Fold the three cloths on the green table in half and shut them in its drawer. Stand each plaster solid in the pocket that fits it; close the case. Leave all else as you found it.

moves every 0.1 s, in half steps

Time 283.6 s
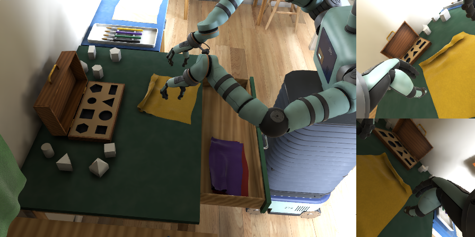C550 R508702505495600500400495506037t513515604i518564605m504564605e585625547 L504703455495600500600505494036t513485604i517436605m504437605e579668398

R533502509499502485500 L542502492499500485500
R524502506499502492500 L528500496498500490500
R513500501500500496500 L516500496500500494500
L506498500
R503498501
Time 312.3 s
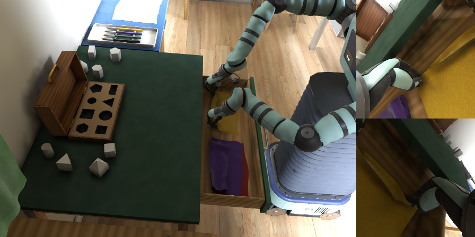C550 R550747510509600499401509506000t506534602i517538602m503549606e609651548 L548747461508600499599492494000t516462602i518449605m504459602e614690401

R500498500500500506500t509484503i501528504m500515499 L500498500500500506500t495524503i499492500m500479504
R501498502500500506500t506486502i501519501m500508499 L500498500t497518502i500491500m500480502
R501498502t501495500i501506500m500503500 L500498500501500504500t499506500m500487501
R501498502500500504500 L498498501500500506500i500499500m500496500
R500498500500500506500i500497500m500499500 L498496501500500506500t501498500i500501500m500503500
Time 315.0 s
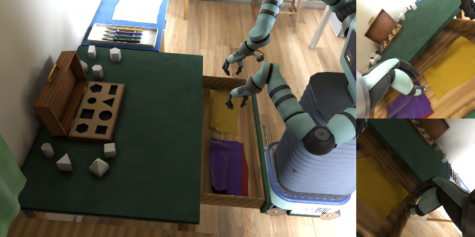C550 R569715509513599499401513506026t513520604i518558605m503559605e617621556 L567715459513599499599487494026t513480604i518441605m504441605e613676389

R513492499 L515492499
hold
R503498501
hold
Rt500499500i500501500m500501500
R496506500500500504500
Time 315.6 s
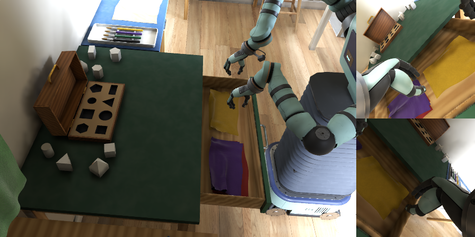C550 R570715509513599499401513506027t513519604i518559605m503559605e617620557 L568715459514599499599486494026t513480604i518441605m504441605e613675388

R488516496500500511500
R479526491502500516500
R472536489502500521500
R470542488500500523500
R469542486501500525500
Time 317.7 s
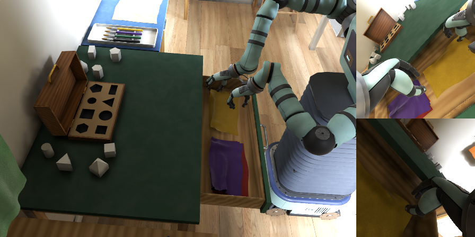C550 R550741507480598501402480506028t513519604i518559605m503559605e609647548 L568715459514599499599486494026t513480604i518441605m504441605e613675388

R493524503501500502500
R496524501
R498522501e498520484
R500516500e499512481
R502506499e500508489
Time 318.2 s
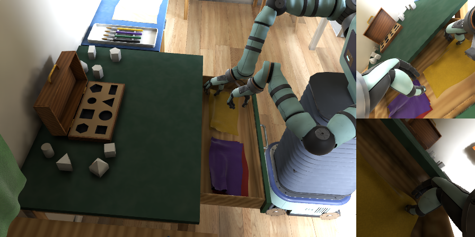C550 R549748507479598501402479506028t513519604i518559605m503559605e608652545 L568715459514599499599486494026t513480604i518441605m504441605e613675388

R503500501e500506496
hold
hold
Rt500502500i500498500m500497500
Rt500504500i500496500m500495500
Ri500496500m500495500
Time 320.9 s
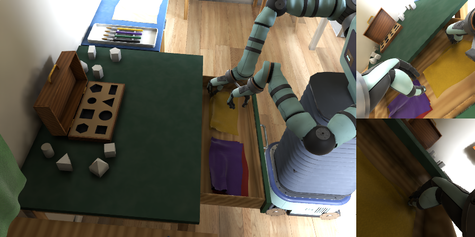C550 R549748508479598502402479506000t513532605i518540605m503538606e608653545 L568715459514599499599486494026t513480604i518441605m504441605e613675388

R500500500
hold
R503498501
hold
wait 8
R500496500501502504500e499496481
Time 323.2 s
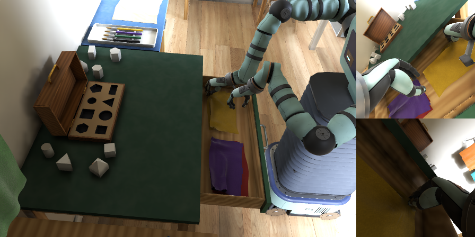C550 R545747508466593509407465510000t513533605i518540605m503538605e609652530 L568715459514599499599486494026t513480604i518441605m504441605e613675388

R494496502505502507500
R496496501503504507500
R496496501504504509500
R496496501504502509500
R496496501503502507500
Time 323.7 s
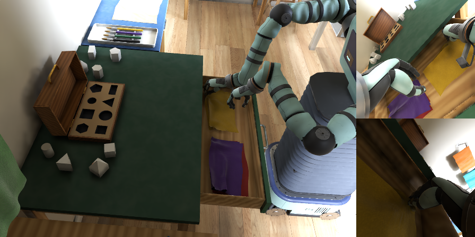C550 R543747508459590514410458511000t513533605i518540605m503538605e609654527 L568715459514599499599486494026t513480604i518441605m504441605e613675388

hold
hold
hold
R504496500t506538475i497475484m502488491
Rt502522489i499491494m501499496e501502491
R504496500t500500498i500508500m500512500
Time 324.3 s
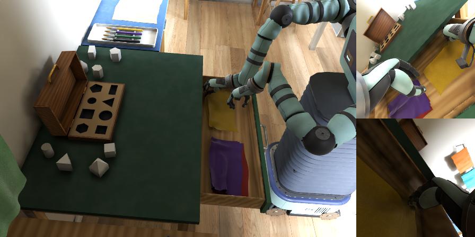C550 R542747508458590514411456512000t513533605i518541605m503539605e609654525 L568715459514599499599486494026t513480604i518441605m504441605e613675388

R504496500t500491500i500514500m500513500
Rt499488501i498514500m500516501
Ri498511500
Rt500495500i499504500m500505500
Rt500499500i500499500
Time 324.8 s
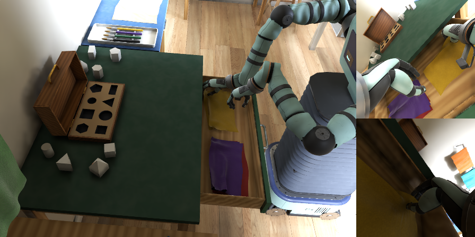C550 R543747508458589514411456512021t513523605i517557605m504556605e609654525 L568715459514599499599486494026t513480604i518441605m504441605e613675388

Ri500498500m500499500
Rm500499500
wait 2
R505486502499500498500
R509474501499500496500e498480516
R509468501500500494500e497476525
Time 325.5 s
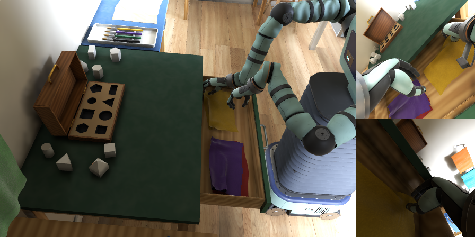C550 R544745508459590514410457512019t513523605i517555605m503555605e609651526 L568715459514599499599486494026t513480604i518441605m504441605e613675388

R509466501499500492500
R511464502498500490500
R513464501498500488500
R516464502496498484500
R520460503495496481500
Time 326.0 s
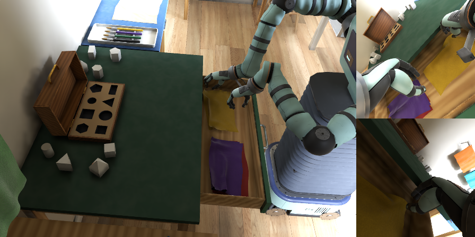C550 R547736508469594512406468512019t513523605i517555605m503555605e609640531 L568715459514599499599486494026t513480604i518441605m504441605e613675388

R523458504493494477500e505460545
R525460503491494478500e506466555
R527462504491496478500e508472555
R532460505493496475500e510472550
R538456505493496475500e516462541
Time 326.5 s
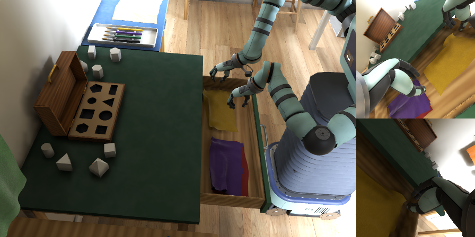C550 R554726509490599505401490509019t513523605i517555605m503555605e612629545 L568715459514599499599486494026t513480604i518441605m504441605e613675388

R545454504494496472500e517462539
R545458506494498474500e517474539
R543466505495498476500e515480533 L503498501
R533474502495498482500
R522482502498500488500
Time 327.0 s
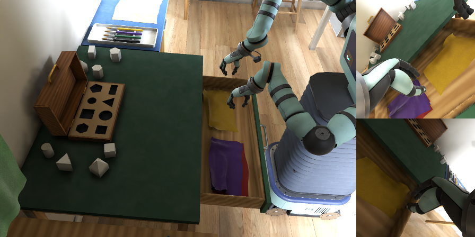C550 R566716509511599499401511506019t513523605i517555605m503555605e617620555 L568715459514599499599486494026t513480604i518441605m504441605e613675388

R513490501
R507494502
hold
hold
R505508502499500498500
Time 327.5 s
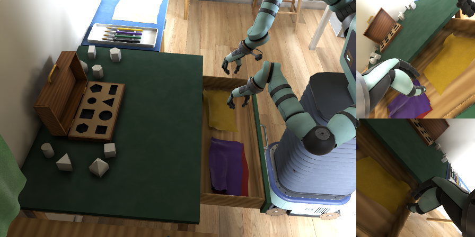C550 R568715510514599499401514506019t513523605i517555605m503555605e617619555 L568715459514599499599486494026t513480604i518441605m504441605e613675388

R510522503500500494500
R514534503500500489500
R517544504499500487500
R517552504499500485500
R517558504499500485500
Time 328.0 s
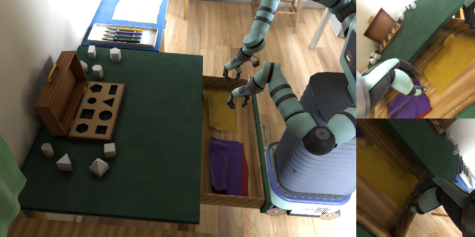C550 R571728511526597499404526506019t513523605i517555605m503555605e614626555 L568715459514599499599486494026t513480604i518441605m504441605e613675388

R514556503499500485500
R512554504499500485500
R511548502499500492500
R511540502499500496500
R509536501
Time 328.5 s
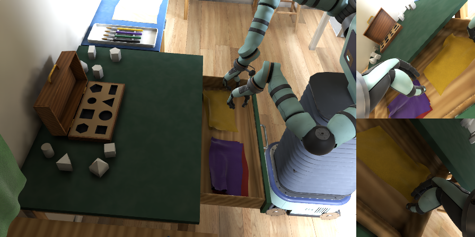C550 R574742511535594498406535506019t513523605i517555605m503555605e611637554 L568715459514599499599486494026t513480604i518441605m504441605e613675388

R507534502
R504528500
R504520500
R503514501
R503510501
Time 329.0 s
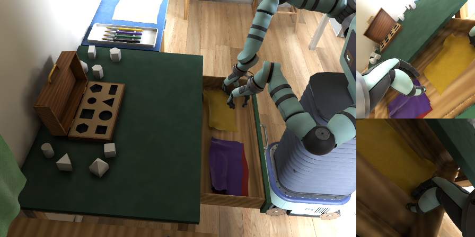C550 R575749511534594498406535506019t513523605i517555605m503555605e610643553 L568715459514599499599486494026t513480604i518441605m504441605e613675388

hold
R503500501
Ri501502501
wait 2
R498500501i500503501m500501501
R493500503i500504501
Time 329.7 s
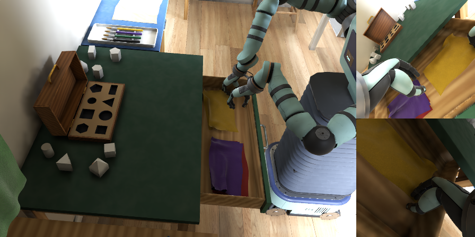C550 R574749511534594498406534506017t513523605i518552605m504554605e610644552 L568715459514599499599486494026t513480604i518441605m504441605e613675388

R489498504m500502501
R486498503i500506502
R486500503m500503501
R489500504
Ri501507501
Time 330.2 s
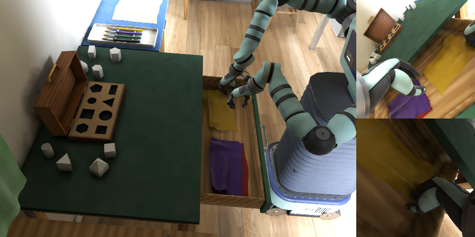C550 R570749512534594498406534506018t513523605i518553605m504555605e610646552 L568715459514599499599486494026t513480604i518441605m504441605e613675388

hold
R501500502i501507501
Ri500507501
hold
Ri500507501
R503496501
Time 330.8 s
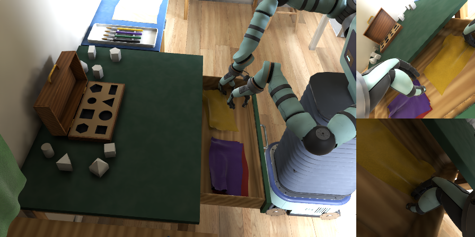C550 R570749512534594498406534506019t513523605i518555605m504555605e610646552 L568715459514599499599486494026t513480604i518441605m504441605e613675388

R504486500
R506476500
R508468499i500499500m500499499
R508464499501500502500i500496500
R506460500500500504500i500495499
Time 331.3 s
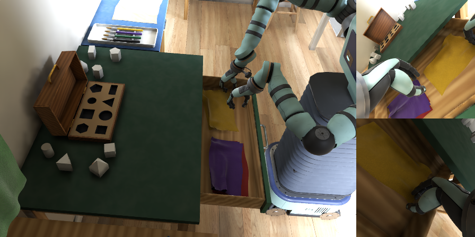C550 R571743512534594498406534506021t513523605i518559606m504556605e610640553 L568715459514599499599486494026t513480604i518441605m504441605e613675388

R504452499501500508500
R503440497502500512500
R505430496501500515500
R504424494499500515500
R504428494501500515500e521446498
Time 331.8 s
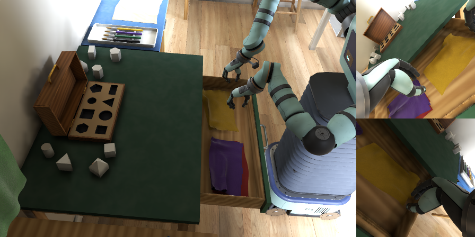C550 R571726511522598498403522506019t513523605i518555605m504555605e614627556 L568715459514599499599486494026t513480604i518441605m504441605e613675388

R504438494502500512500
R504452494502500510500
R503468497500500506500
R502480499
hold
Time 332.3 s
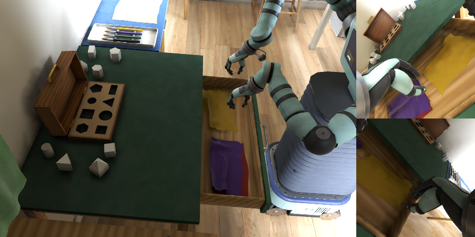C550 R571715510514599499401514506019t513523605i518555605m504555605e618618555 L568715459514599499599486494026t513480604i518441605m504441605e613674388

hold
hold
hold
R498506501501500504500t500497500i500503500m500503500 L503506501501498502500
R494518502501500508500t500496500i500504500m500504500 L501518504500498504500
R490532502502502510500 L502530506500498506500
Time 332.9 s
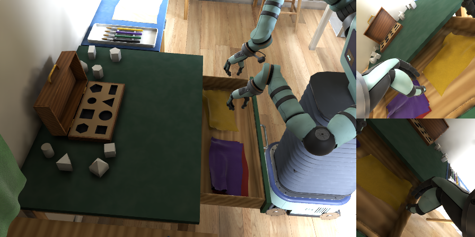C550 R570718510511599500401511506025t513521605i518558605m504558605e617619555 L568718460512599499599488495026t513480604i518441605m504441605e614676389

R486542503503502514500 L503540507501498508500
R485552501504502516500 L502552506500496511500
R489560500505502518500 L504560505501496513500
R494560500503502520500 L504560505501496513500
R498554501503502518500 L503554503500496511500
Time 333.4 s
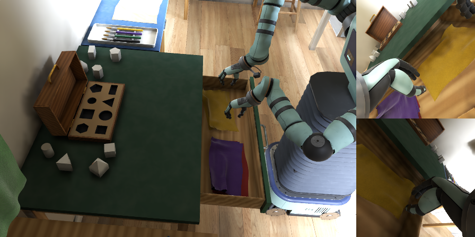C550 R566734510495600503401495509027t512519605i518559605m504559605e612632550 L568734461502600500600498498026t513480604i518441605m504441605e617686390

R500546500502500512500 L503546503500498506500
R501540502 L504540500
R503538501 L502536499501500502500
R503534501 L502534499
R502526499 L502526499
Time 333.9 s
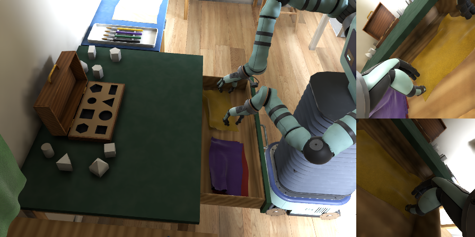C550 R565746510492600504401491509027t512519605i518559605m504559605e609644548 L568746461500600500600500499026t513480604i518441605m504441605e620693391

R502518499 L503518501
R503508501 L503508501
R503500501 L503500501
hold
hold
R500502500 L500502500
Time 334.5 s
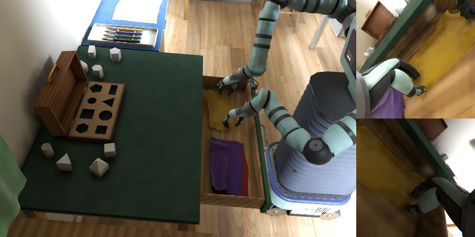C550 R565748510492600504401491509027t512519605i518559605m504559605e609646547 L568748461500600500600500499026t513480604i518441605m504441605e621694392

R500506500 L500508500
R500508500 L500510500
R501508502 L500508500
R501504502 L503504501
hold
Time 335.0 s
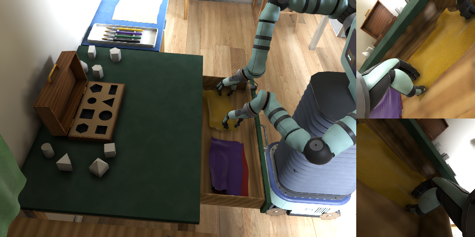C550 R565749510492600504401492508027t512520604i518559605m504559605e609648547 L568750461500600500600500499026t513479604i518441605m504441605e621695393

L500504500t500497500i500501500m500501500
Lt501492498i500505499m500503499
Rt501503500i500498500m500498500 Lt501484496i500510498m500505499
Rt501505500i500496500m500495500 Lt503472489i499518494m500510497
R501504502501502502500 Lt505465480i499524489m500513495
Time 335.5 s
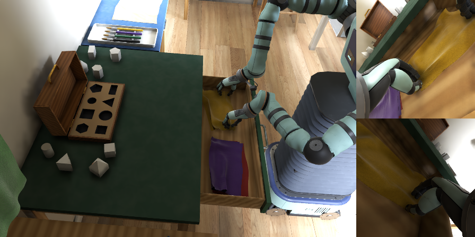C550 R565749510492600504401492509024t512521604i518557605m504557605e609648547 L568750461500600500600500499000t514463600i517452602m504449603e621695393

Ri500496500m500495500 Lt504472483i499520490m500512496
Rt501505500i500496500m500495500 Li499520491
Ri500496500m500495500 Lt504474484i499521490m501509497
Rt501504500i500496500m500495500 Lt504473483i499522489m501510496
Rt501505500i500496500m500495500 Lt504472482i498523488m501510496
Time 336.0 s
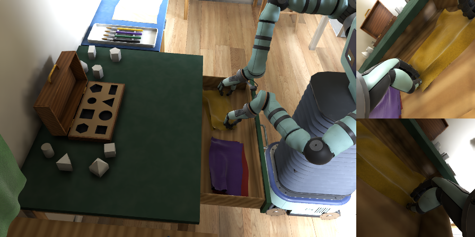C550 R565750510492600504401491509013t512524605i518551605m504549605e609648547 L568750461500600500600500499000t514462600i518451603m504453603e621695393

Ri500496500m500495500 Lt504472481i498524488m500511495
Rt500505500i500496500m500495500 Lt504471481i499525487
Rt500505500i500495500m500495500 Lm500511495
Rt500505500i500495500m500495500 Lt504470480i498525487
Rt500506500i500495500m500495500 Li499526486m501511495
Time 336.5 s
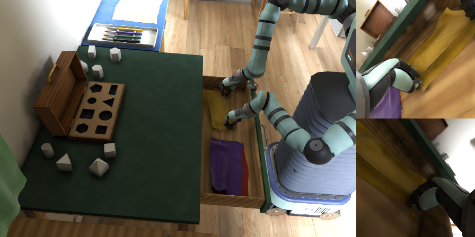C550 R565750510492600504401491509002t512529605i518545606m504543605e609648547 L568750461500600500600500499000t514463601i518451604m503454603e621695393

Rt501506500i500495500m500495500
Ri500494499 Lt504469479i498526486
Rt501503499i500494498m500499499 Li498527485
Rt502521492i498488495m501493496 Lt504469479m502506497
Rt505537481i497478488m501487492 Li498528485
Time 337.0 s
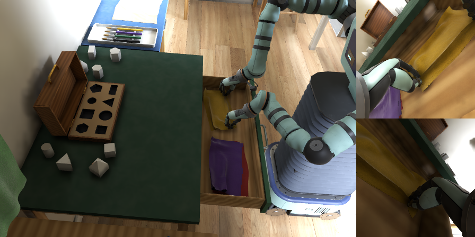C550 R565749510491600504401491509000t512530605i518542605m504541606e609648547 L568750461500600500600500499000t515462601i518451605m503460601e621695393

R501504502t508546469i496472481m501483489 Lt504469478
Rt508545470 Lt504468478m501506496
Ri497472482 Lm501507496
Li498529484
Lt505467477
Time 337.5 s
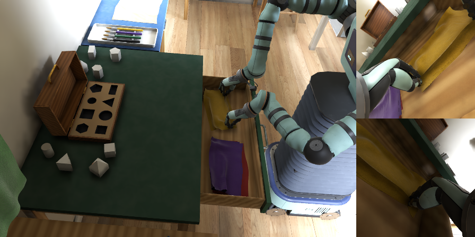C550 R565749510491600504401491509000t512532605i518541605m504541606e609648547 L568750461499600500600501499000t515462602i518451605m504460602e621695393

hold
Lm500507496
Lm500508495
Li497530483
hold
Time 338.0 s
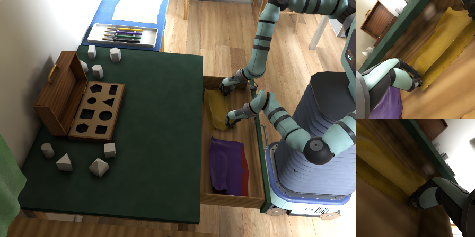C550 R565749510491600504401491509000t512532605i518541605m504541606e609648547 L568750461499600500600501499000t515462602i518451605m504464600e621695393

Lt504466476m501504498
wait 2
Li497531483
hold
Li497531482m501504498
Lt504465475i497531482
R501502502 L502504499
R499494503 L500496500
R499484503 L500486500i497532482
R499476503 L500476500m501504497e488488496
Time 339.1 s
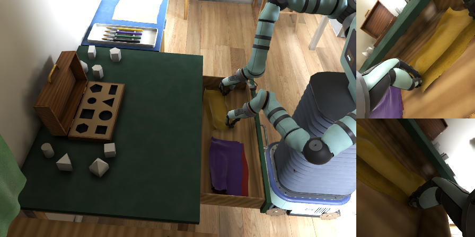C550 R565748510491600504401491509000t512532605i518541605m504541606e609647547 L567749461500600500600500499000t515461602i518451606m504465600e621695392

R501470502 L500468500t504465475i497533481
R500470500 L500468500
R500470500 L498468501m501504498
R500476500 L500474500t505465474
R498480501 L500480500i497534480
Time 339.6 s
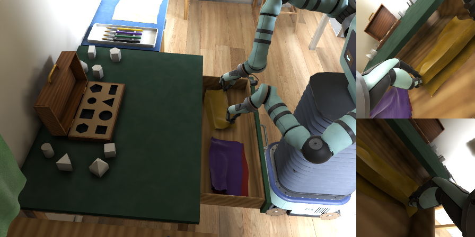C550 R564741510491600504401491509000t512532605i518541605m504541606e609641548 L567741461500600500600500499000t515460603i518451607m504466600e619691391

R500486500 L501488502
R503494501
hold
hold
hold
R492500501499498498500 L498500501500498500500
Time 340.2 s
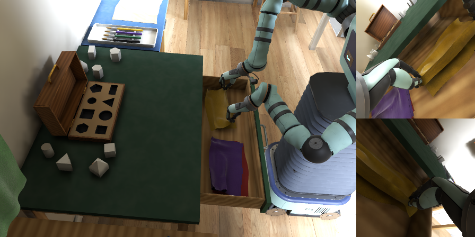C550 R564740510492600504401491509000t512532605i518541605m504541606e610640548 L567740461500600500600500499000t515461603i518451607m504467600e618691391

R480502503499496498500 L494504502500494500500
R474506504500494500500 L495508504500492500500
R475510503499492498500 L498510505500490500500
R485514501499494498500 L500514504500492500500
R496516501500496500500 L501516504501494502500
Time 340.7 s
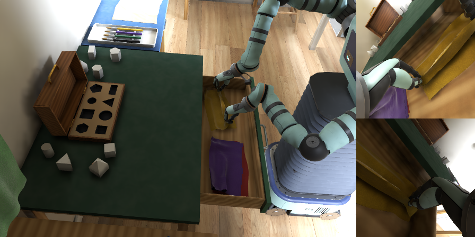C550 R558743510493600504400493504000t512532605i518541605m504541606e609643549 L565744462500600500600500506000t515461603i518451607m504467600e618693394

R500516500 L505518502
R502518499 L510518503
R504518500 L510516503
R504514500 L510512503
R503506501 L507506502
